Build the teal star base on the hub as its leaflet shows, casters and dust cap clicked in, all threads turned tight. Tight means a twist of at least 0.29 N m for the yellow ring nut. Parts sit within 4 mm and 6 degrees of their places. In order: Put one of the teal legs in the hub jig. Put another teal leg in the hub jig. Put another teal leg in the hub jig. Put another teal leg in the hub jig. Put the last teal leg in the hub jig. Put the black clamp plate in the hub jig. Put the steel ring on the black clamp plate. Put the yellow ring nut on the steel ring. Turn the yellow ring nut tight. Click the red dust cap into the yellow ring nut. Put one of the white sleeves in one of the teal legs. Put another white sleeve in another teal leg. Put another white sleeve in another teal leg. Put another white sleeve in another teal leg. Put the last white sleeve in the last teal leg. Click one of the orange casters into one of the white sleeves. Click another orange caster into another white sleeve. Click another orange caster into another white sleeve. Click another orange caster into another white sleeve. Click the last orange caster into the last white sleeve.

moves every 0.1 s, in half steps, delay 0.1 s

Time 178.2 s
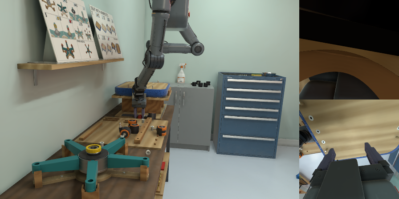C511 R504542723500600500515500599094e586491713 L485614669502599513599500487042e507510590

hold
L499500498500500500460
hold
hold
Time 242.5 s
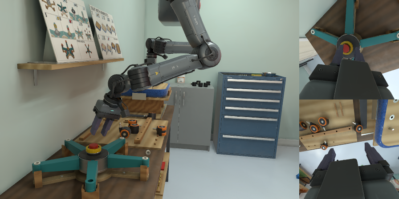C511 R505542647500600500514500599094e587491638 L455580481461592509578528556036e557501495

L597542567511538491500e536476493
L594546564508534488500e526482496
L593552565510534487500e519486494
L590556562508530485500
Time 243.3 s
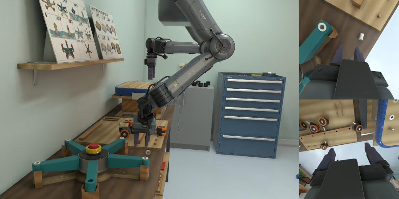C511 R504542647500600500514500599094e587491637 L495602510490593535599506512036e567494492

L524528522501508492500
L508514509
hold
hold
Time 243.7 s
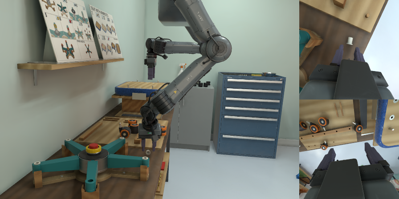C511 R504542647500600500514500599094e587491637 L502609516498593537600500506036e564496492

hold
hold
L500512506503502500500
L499526511503504500500
L498532513500504500500e481514508
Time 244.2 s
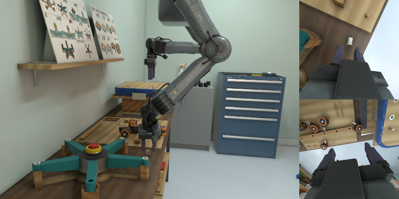C511 R505542647500600500514500599094e587491637 L502610516498593537600500505036e563497492

L500530513
L499518508
hold
hold
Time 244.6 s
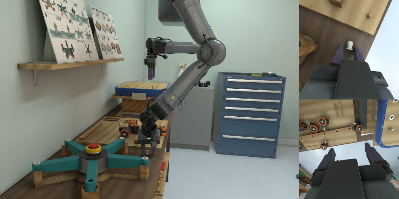C511 R504542647500600500514500599094e587491638 L502616519499593538600500503036e560499493

L499500498500500500464
hold
hold
hold
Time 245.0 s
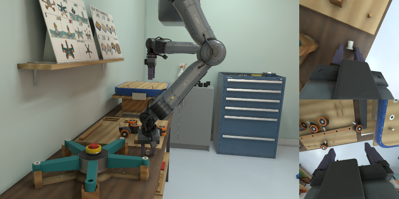C511 R504542647500600500514500599094e587491638 L502616519499593538600500503036e560499493

hold
hold
hold
hold
L500484500
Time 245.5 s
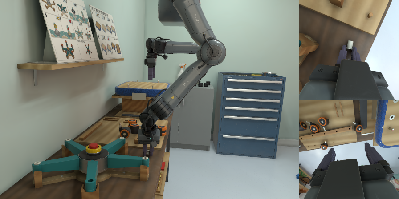C511 R504542647500600500514500599094e587491638 L502616519499593538600500503019e560499493

L499464496497500500500
L489440478490498501500
L474422457480494498500
L459422430467490499500e529478494
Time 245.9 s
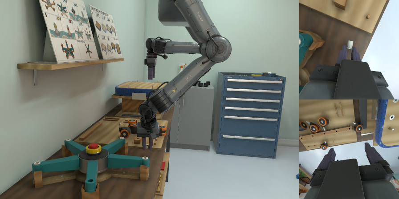C511 R505542647500600500514500599094e587491638 L500606515498595532600500505019e564496492

L447430411459488498500e516486481
L443442399452488496500e494496450
L439452392448486495500e466502411
L438460387448486492500e434506380
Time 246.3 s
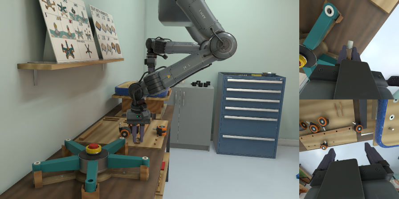C511 R504542647500600500514500599094e587491638 L489591495500600501599500514019e568493487

L437466386448486492500e404508369
L437472383447486490500
L440478383447486487500
L440486383447486487500
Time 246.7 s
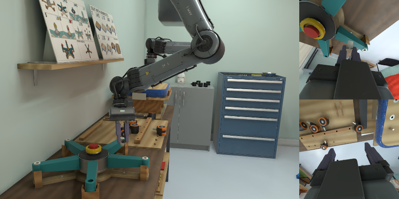C511 R504542647500600500514500599094e587491638 L476584469510592462597500524019e549494461

L441490382449484486500
L444496382450484485500
L448502387452486483500
L456510393457488484500
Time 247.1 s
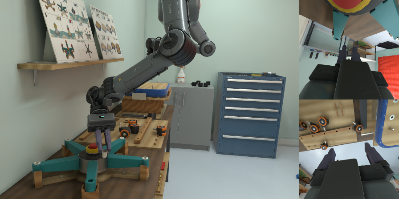C511 R504542647500600500514500599094e587491638 L464583443526569432593500536019e523496451

L468514404466490487500
L484516429479494491500
L496514456490498495500
L503510482
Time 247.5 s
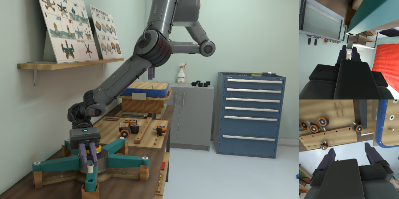C511 R504542647500600500514500599094e587491638 L458585424536549421591500542019e504497453

hold
L501502502500500500500
hold
L500500500
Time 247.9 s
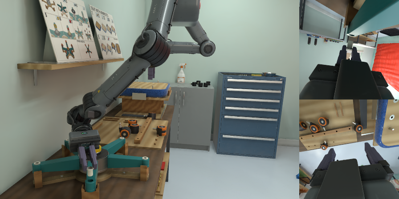C511 R504542647500600500514500599094e587491638 L458586423536549421591500542019e502497454

L500502500
L500510500
L501518502
L500520503
L498518501500500500500
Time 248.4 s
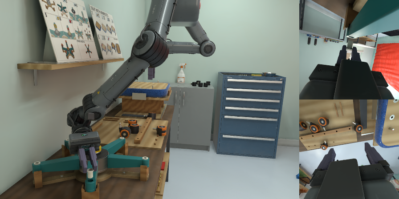C511 R504542647500600500514500599094e587491638 L458588423536549421591500542019e501497455

L500514500
L500512500
hold
hold
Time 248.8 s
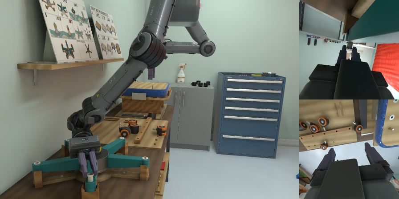C511 R504542647500600500514500599094e587491638 L458592423536548420591500542019e499498458

L500500500
hold
L500502500
L500510500
L500514500500500500513
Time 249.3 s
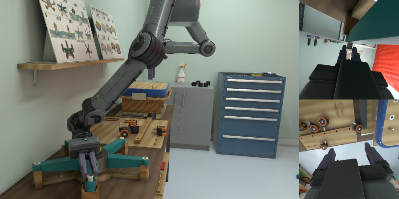C511 R504542647500600500514500599094e587491638 L458593423536548421591500542019e499499458

L500510500
hold
L500500500
hold
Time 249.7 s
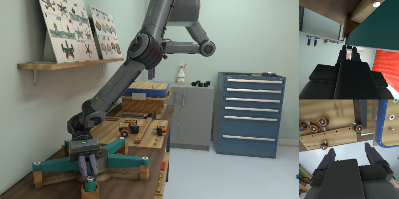C511 R504542647500600500514500599094e587491638 L458594423537548421591500542019e497499460

hold
hold
hold
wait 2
L495492512
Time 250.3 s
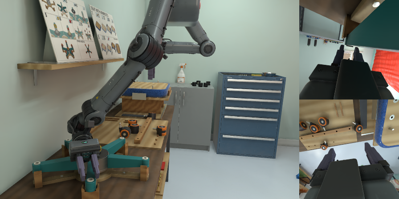C511 R504542647500600500514500599094e587491638 L458594423536548421591500542032e497499460

L486484530500502500540
L476474558508508506540
L470464581516514510540
L470462597525520510540
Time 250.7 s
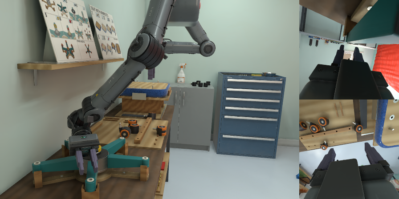C511 R504542647500600500514500599094e587491638 L455591430533551421592501539032e499499458

L469466611530526514540
L475470619532532512532
L481474622530536511500
L488478624529536507500
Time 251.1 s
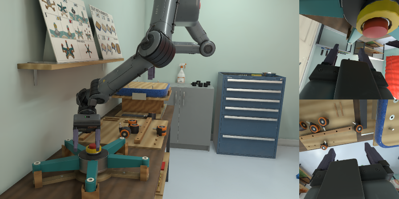C511 R504542647500600500514500599094e587491638 L448583454512570429598504521071e507497453

L493480624528536505500
L500484626525538502500
L506488627524540500500
L511492627523542499500
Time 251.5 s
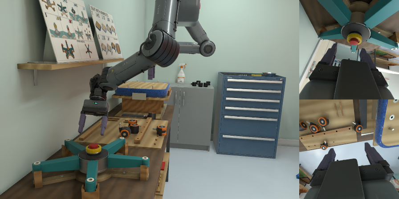C511 R504542647500600500514500599094e587491638 L446578481491583445600507494074e509497452

L517496625519542497500
L523500622515542495500
L529502623513544494500
L535506620510544494500
